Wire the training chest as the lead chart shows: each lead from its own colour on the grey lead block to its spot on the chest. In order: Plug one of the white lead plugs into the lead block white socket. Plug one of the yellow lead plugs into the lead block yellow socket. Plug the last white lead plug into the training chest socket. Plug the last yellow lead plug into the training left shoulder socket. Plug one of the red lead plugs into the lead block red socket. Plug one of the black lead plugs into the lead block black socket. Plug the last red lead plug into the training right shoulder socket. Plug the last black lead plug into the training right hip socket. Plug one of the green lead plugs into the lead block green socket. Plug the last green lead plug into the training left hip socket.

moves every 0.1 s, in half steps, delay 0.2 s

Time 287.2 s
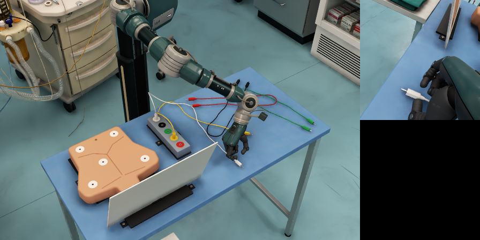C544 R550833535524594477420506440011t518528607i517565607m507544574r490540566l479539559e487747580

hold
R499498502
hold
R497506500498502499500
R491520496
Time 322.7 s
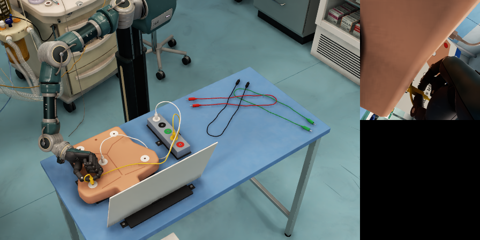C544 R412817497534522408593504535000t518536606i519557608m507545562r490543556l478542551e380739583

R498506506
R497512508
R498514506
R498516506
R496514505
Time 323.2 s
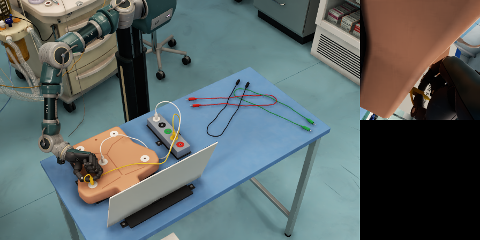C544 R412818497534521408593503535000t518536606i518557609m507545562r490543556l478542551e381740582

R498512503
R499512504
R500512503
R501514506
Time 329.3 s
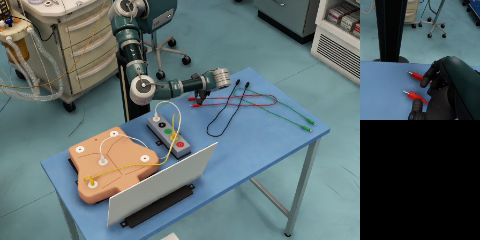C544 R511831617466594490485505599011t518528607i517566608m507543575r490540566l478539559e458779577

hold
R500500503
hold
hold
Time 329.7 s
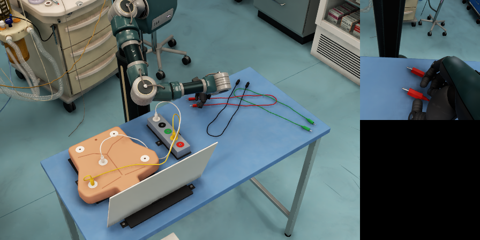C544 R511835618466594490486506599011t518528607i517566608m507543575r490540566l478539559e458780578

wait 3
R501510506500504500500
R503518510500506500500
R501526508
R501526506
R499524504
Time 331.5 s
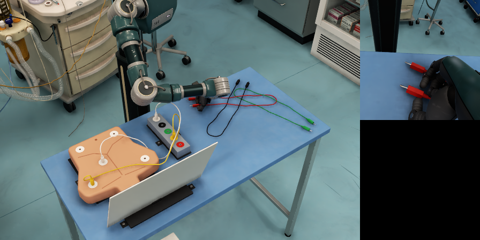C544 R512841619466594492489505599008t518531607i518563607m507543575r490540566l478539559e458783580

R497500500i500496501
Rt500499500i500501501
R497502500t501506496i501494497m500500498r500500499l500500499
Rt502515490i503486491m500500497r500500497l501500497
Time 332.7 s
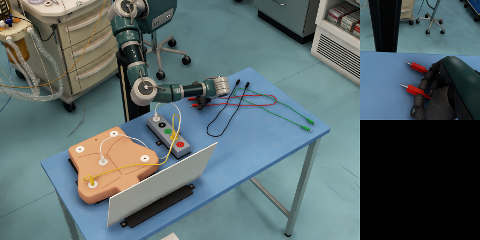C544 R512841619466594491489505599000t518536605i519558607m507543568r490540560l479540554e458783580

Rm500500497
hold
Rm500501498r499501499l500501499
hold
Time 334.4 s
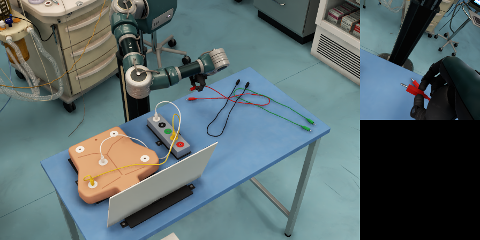C544 R509806610491599489450505587001t518536606i518558607m507545562r490543555l478542550e455761568

R486460462517450483500t500509496i502489494m500500499r500500499l501501499e475436484
R486464462519448484500t501511494i503488492l501500500e477442488
R489468462521448485500t501510495i503489493e483448493
R489472462522448487500t501508496i502490494m500500501e482450494
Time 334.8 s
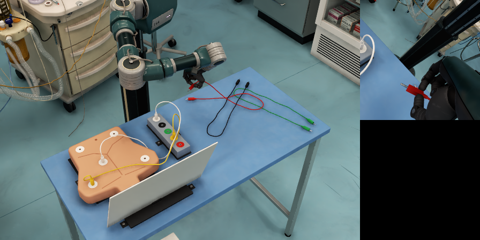C544 R507796601507600501424504564001t518535606i518558607m507545562r490543555l478542550e451746564

R489474462523448489500e488452496
R489478462523448492500t501510494i498490493
R489480462525448496500t501509495i501491494
R489486462525448496500t501510495i502490494
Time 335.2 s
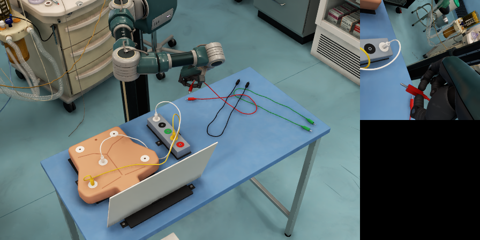C544 R505790594512597521406504533001t518535606i519557607m507545562r490543555l478542551e447736563

R490486460526448499500t501513493i503487492r500500501
R490488463524448501500t501515492i503485490e521418508
R493490462524448505500t502517490i504484488e537408515
R491492461522448507500t502519488i504482486e539424519
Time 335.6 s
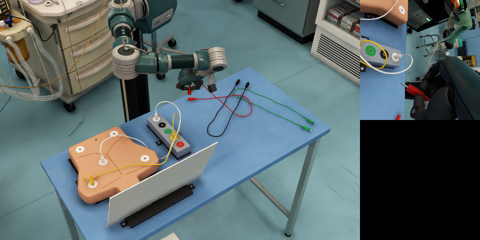C544 R502787586502591542400504498001t518535606i519557607m507545563r490543556l478542551e447734563

R490496463524448508500t502521487i504480485e545442520
R489498462523448509500e545448523
R490500463522448514500t503523486i505479484e553458526
R490502463521446515500e555472526
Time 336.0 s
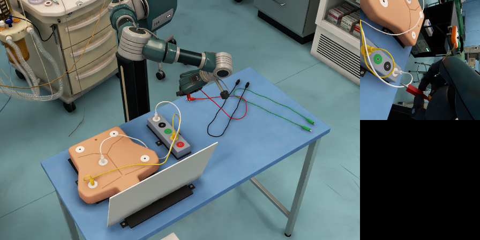C544 R499786578481582555407503463001t518535606i519557607m507545563r490543556l478542551e455717566

R492506464520446517500e552484524
R492510464517448517500e547496520
R492512464516448519500e543504516
R491516466515448521500e538512513
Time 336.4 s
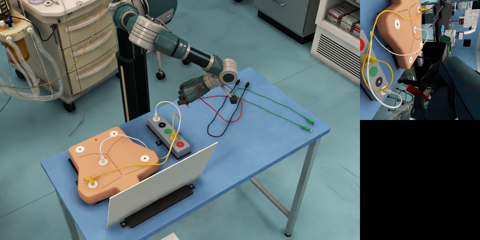C544 R496786569452569554427502432001t518536606i519557607m507545563r490543556l478542551e465710571

R491522466511448523500
R491528466509448524500
R489534467507448525500
R489544467507448525500
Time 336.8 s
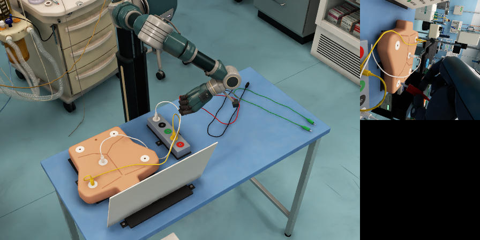C544 R493790561426555538456501410001t518536606i519557607m507545563r490543556l478542551e473712574

R491564468502450524500
R491582471501454523500e531562505
R493580482499468514500e520568500
R496562492500484507500
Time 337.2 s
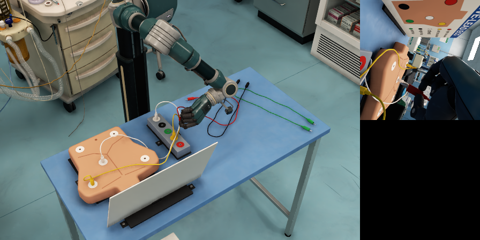C544 R490800552408539510490500401001t518536606i519557607m507545563r490543556l478542551e479718575

R498532499
Rt502519489i504481487r499500499
R499500504t501514492i503485490m500500498r499501498l500501499
Rt500510495i502489493
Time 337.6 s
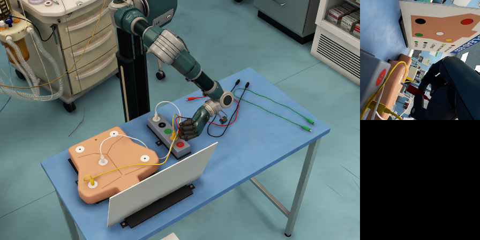C544 R489811549406534499501500400001t518536606i519557607m507545563r490543556l478542551e482728576

Rm500500499r500500499
Rm500500501
hold
hold
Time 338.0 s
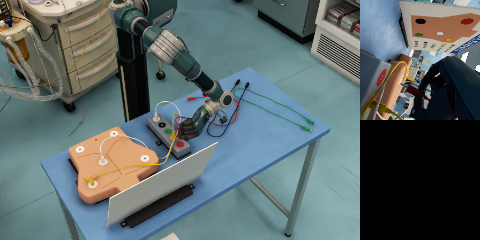C544 R489811550406534500501500400001t518535607i518557607m507545561r490543555l478543550e482728576

R502516504504500508500
R503534502508500513500
R503540502508498516500t501511494i503488492r500500501l500499501
R503528502506498512500t501510495i503489493
R499514504504500508500
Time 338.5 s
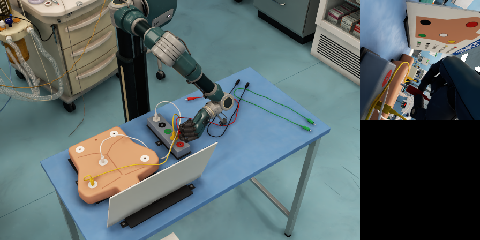C544 R490814550404529501500503400001t518535607i519557607m507546562r490543555l478543550e484732577

R499504504
hold
hold
Rt503511494l501500500
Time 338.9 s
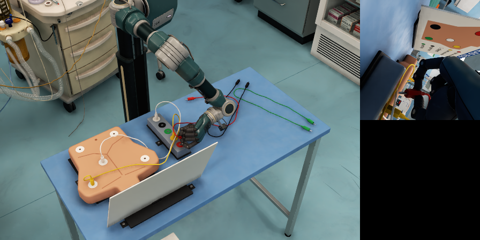C544 R490818550403523501500507400000t517535607i527555606m507546562r490543556l477542551e486737578

hold
R499498502
R499496502t504512494i494491494
hold
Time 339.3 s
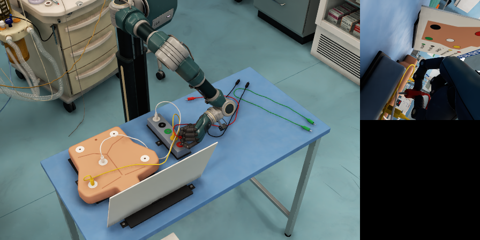C544 R490818550403524501500507400000t517535607i527555606m507546562r490543556l478542551e486737578

hold
Rt505512493i496489493
hold
hold
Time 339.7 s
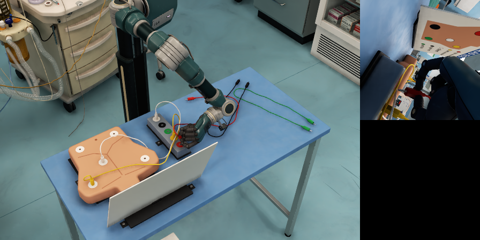C544 R490818550403524501500507400001t517535607i525556607m507546562r490543556l478542551e486737578

Ri501490494
Rt502509495i502493496
R500498503t501508496i501494497
Rt500507497i501495497
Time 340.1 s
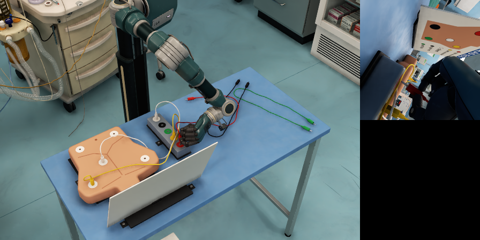C544 R490818550403524501500507400001t520535607i519557607m507546562r490543556l478542551e486737578

Rt500506497
Ri501495497
Rt500505497
Ri501496498
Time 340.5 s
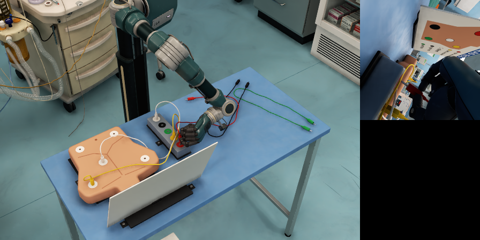C544 R490818550403524501500507400001t520535607i519557607m507546562r490543556l478542551e486737578

Rt500505498
hold
Rt500504498
R499498502501500498500m500499501e492506494
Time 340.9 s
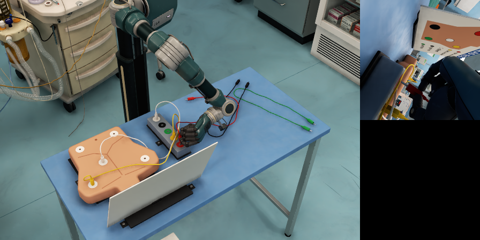C544 R490818550403524501500507400002t519535607i519557607m507546562r490543556l478542551e486737578

R493500502505500496500e484502488
R489500502509500494500e475496479
R492498501506500495500e482494484
Re494502495
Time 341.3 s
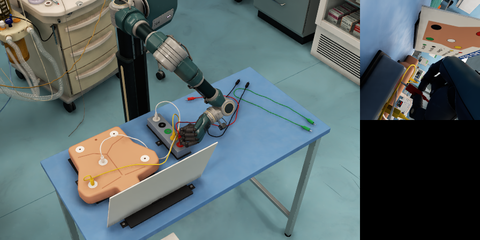C544 R489818550403525502501509400001t519535607i519557608m507545563r490543556l478542551e485737577

hold
hold
hold
R499504502
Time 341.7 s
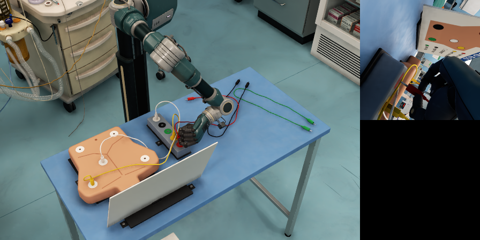C544 R489818550404527502501511401001t519535607i519557608m507545563r490543556l478542551e482737575

R498508503
R499508504
hold
R503500502
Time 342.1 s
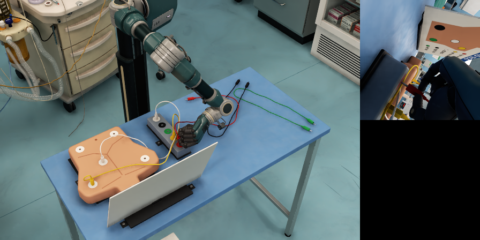C544 R489819550404527502501511401001t519535607i519557608m507545563r490543556l478542551e482737576

R503500502
R505500504
R505500504
R505502504
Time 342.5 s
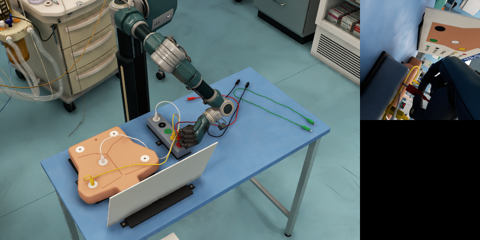C544 R489820550404527502501511401001t519535607i519557608m507545563r490543556l478542551e483738576

hold
R502500504t499504498m500500501r500500501l501500501
hold
hold
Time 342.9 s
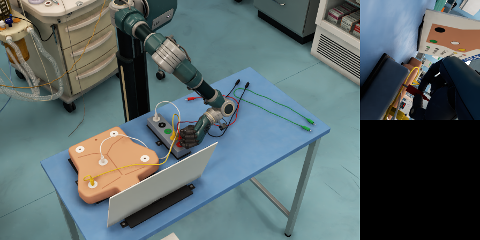C544 R490820550404527502501511401001t519535607i519557608m507545563r490543556l478542551e483739576

hold
R502504504t500508497i502492495m500500501r500499501
R504510505t501513493i503487491
R504514505t502519489i504482487
R504514505t502521487i504480485m500500499r500500499
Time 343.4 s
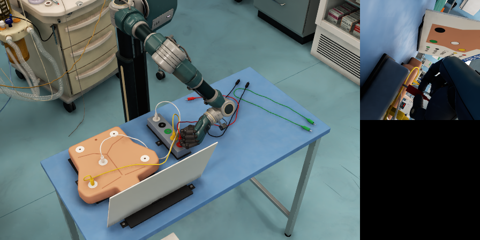C544 R490820550404527502501511401001t518535607i519557608m507545564r490543557l479542552e484739577

R504514505t503523485i505478483
R502514507r500501498l500500499
R501512506m500501499
R499508504
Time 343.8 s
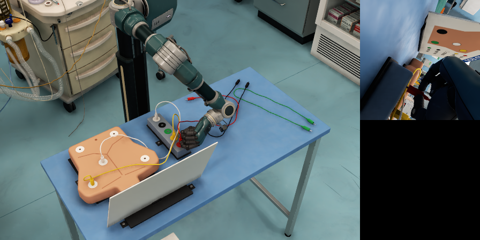C544 R490822550404527502500510401001t517536607i518558608m507545564r490542557l479542552e484741577

R499508504
R502510504
R505510504
R508512506
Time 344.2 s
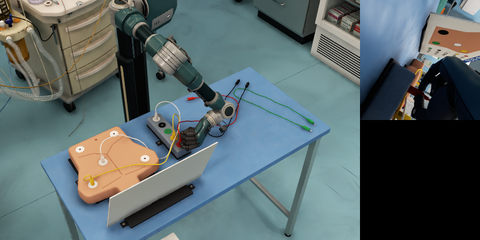C544 R490823550404527502500510401001t517536607i518558608m507545563r490543556l478542551e484742577

R507512508
R504512511t505523483i505478484
hold
R500510510
